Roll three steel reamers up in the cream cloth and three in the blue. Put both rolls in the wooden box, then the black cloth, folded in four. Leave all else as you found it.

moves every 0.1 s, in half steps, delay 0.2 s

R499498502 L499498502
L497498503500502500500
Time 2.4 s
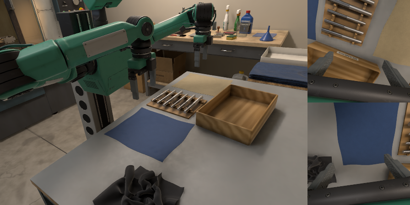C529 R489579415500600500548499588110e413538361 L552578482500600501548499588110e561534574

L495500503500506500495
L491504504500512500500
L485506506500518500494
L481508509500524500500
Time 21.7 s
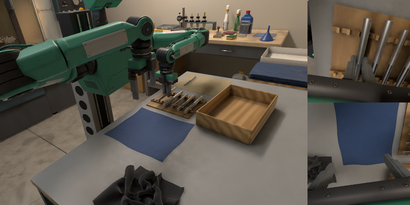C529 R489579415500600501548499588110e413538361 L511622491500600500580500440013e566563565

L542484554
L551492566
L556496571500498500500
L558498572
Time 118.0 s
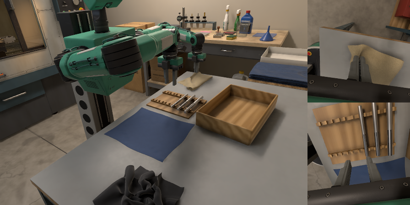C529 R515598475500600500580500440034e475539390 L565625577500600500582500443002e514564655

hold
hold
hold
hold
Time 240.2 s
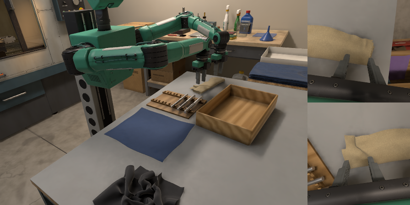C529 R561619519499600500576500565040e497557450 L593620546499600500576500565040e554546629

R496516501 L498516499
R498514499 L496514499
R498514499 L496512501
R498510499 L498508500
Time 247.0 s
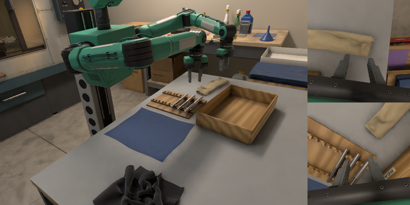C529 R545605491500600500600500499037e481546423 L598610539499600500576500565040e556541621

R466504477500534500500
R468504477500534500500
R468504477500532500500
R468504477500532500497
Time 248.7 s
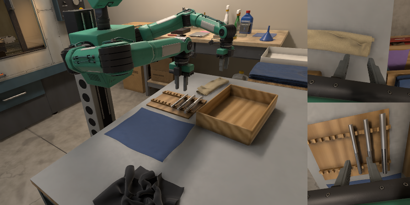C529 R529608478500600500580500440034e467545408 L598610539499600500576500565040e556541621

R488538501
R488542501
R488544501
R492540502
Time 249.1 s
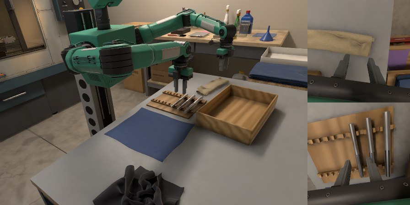C529 R527616479500600500580500440034e467548407 L598610539499600500576500565040e556541621

R494534501
R496528501
R498522500
R498514500
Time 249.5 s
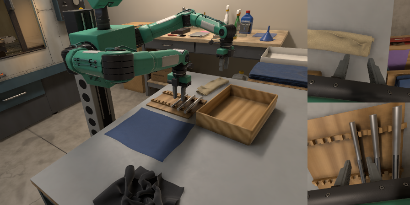C529 R526623479499600500580500440034e468552407 L598610539499600500576500565040e556541621

R498508499
hold
R498500499
hold
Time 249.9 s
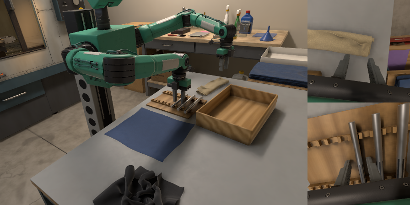C529 R526626479500600500580500440034e468554407 L598610539499600500576500565040e556541621

hold
R498498500500500500466
hold
hold
hold
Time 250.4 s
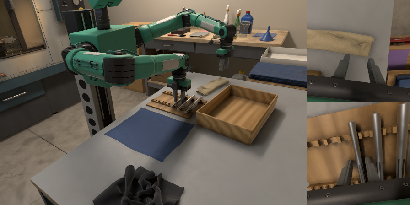C529 R526627479500600500580500440011e468554407 L598610539499600500576500565040e556541621

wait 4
R498494499
R498488499
R498476499
R498468499
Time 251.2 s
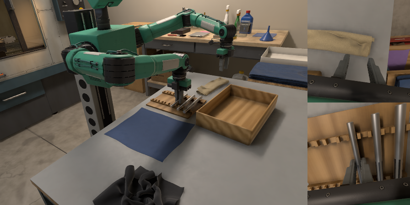C529 R526626479499600500580500440011e468553407 L599610539499600500576500565040e556541621

R496464491
R493466477
R488474458
R485484438e455492467
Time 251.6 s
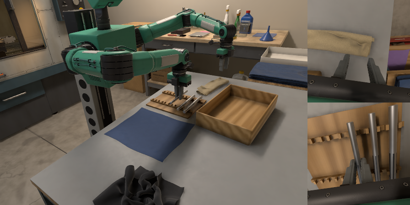C529 R526619476500600500580500440011e466550406 L599610539499600500576500565040e556541621

R483490422e443496460
R480496414500498500500e439504459
R479500412e440508463
R479498412e441508467
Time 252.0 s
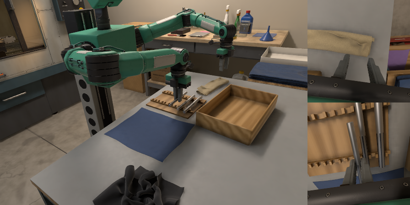C529 R523617461500600500580500440011e454549398 L598610539499600500576500565040e556541621

R481496412e442506471
R481498412500498500500
R480498414
R479498412
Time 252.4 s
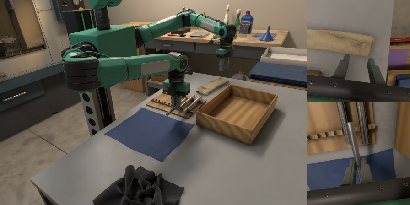C529 R519617439500600501581500441011e441551391 L598610539499600500576500565040e556541622

R481498412
R481500412500498500500
R483502420e460502489
R483506428
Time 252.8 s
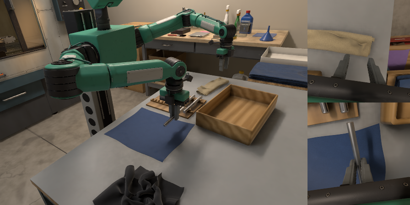C529 R515617422500600501581501442011e429553386 L598609539500600500576500565040e556541621

R487512444498500500500
R491522461
R495528479
R496530493
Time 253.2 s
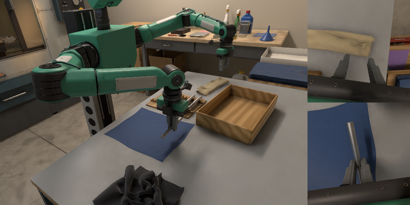C529 R513621409499600500581501442011e423555385 L598610539500600500576500565040e556541621

R498526499
R498522500
R499514502
R499508502
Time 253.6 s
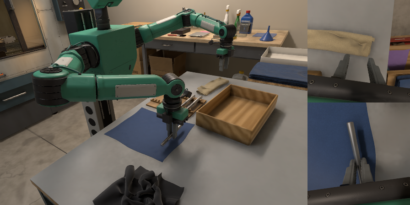C529 R513627408499600500581500442011e423557385 L598610539500600500576500565040e556541621

hold
R498498500
hold
hold
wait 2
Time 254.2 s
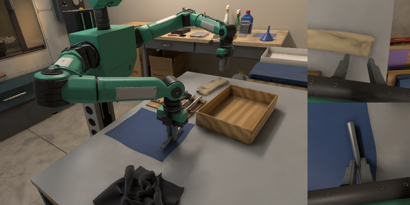C529 R513628408500600500581500442011e423558385 L598610539500600500576500565040e556541621

R499498502
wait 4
R499498502
R499500502
hold
R500502500
R500502500
R498502500
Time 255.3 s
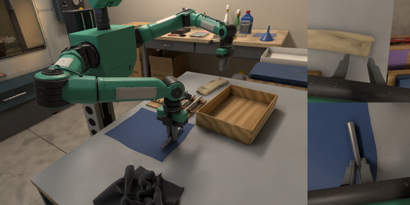C529 R513629408500600500581500442011e423558385 L598610539500600500576500565040e556541621

R498498500
hold
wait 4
R499498502500500500510
R499498502500500500506
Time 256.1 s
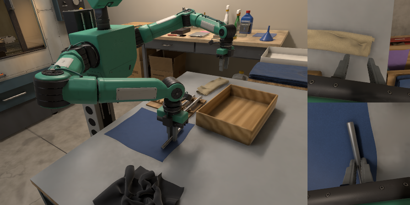C529 R513629408500600500581500442011e423558385 L598610539500600500576500565040e556541621

hold
hold
hold
hold
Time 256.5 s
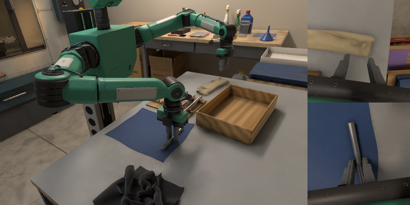C529 R513629408500600500581500442017e423558385 L598610539500600500576500565040e556541621

R498496500
R498492500
R498486500
R498480500
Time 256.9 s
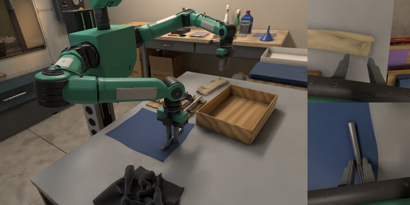C529 R513629408499600500581500442017e423558385 L598610539500600500576500565040e556541621

R498472500
R499466502
R502462508
R506462515500500500503
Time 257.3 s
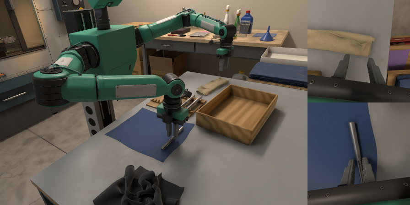C529 R513623408500600500581500442017e422556385 L598610539500600500576500565040e556541621

R512470534
R518478551500500500503
R524488566
R531494577e558488517
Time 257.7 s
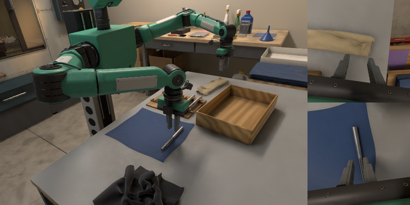C529 R515618413500600500581500442023e426554386 L598609539500600500576500565040e556541621

R532496581
R532496581500500500504
R533498578
R536498576500500498503
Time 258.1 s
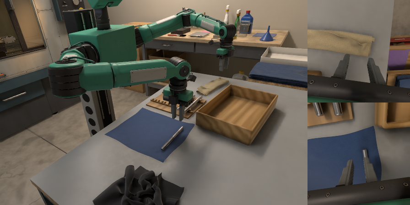C529 R521616430499600500581501442026e439552390 L598610539500600500576500565040e556541621

R540498573
R542498572500502500500e568496537
R544498572e570492543
R546500571500502498504
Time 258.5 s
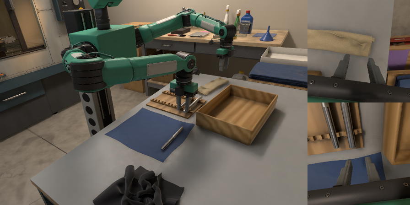C529 R530616446500600500581500442030e453551397 L598610539500600500576500565040e556541621

R542502566
R536506555501502498500
R524514542
R515520527
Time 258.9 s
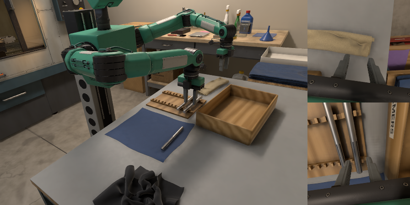C529 R539617461500600500580500441034e466551406 L599610539500600500576500565040e556541621

R507526513
R501528506
R498526500
R498522500
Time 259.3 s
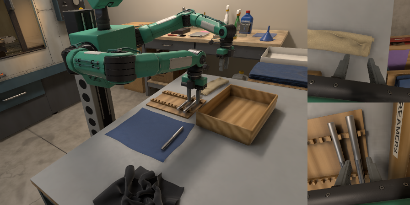C529 R543623467500600500580500440034e470554409 L598610539499600500576500565040e556541621

R498514499
R498508499
hold
hold
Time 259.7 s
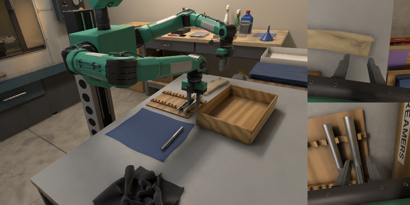C529 R543627467500600500580500440034e470556409 L598610539499600500576500565040e556541622

hold
R498498500500500500467
hold
hold
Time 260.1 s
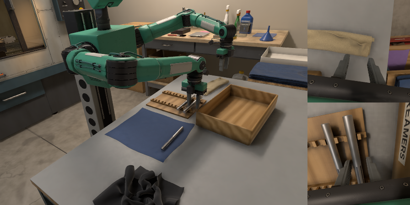C529 R543627467500600500580500440025e470556409 L598610539499600500576500565040e556541622

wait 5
R496498499
hold
hold
R498498499
hold
hold
R498494499
R498488499
R498474500
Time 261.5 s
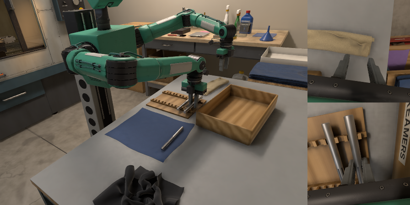C529 R543627466500600500580500440015e470556408 L598610539499600500576500565040e556541622

R498464499
R491462490
R483464479
R472474461
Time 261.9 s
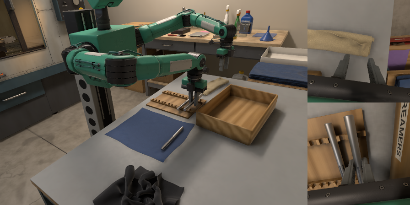C529 R542621466500600500580500440015e469553408 L599610539499600500576500565040e556541622

R460484446
R451492433500498500500e443492460
R448494426
R447496424
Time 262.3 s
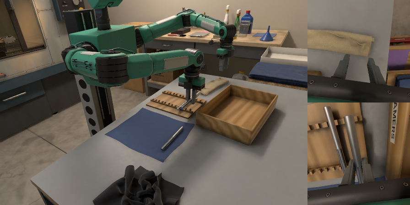C529 R536617457500600500580500440015e458551400 L599610539499600500576500565040e556541622

R447498422
R447498424500498502500
R447496424
R448496426500498500500
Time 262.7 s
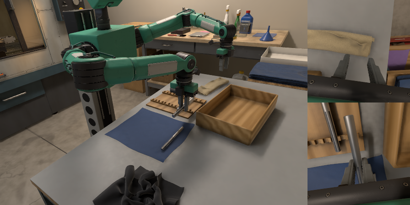C529 R525617440500600500581500441015e442552391 L598610539499600500576500565040e556541622

R448498426
R448500430e434506481
R454504437e443500487
R463512449500498500500
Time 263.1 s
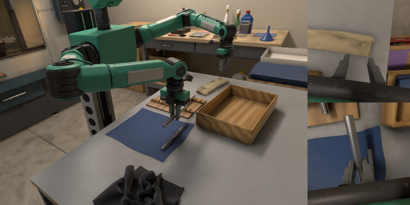C529 R514617423500600500582500442015e426554386 L598610539499600500576500565040e556541622

R475520465
R485528481
R492530492
R496528499
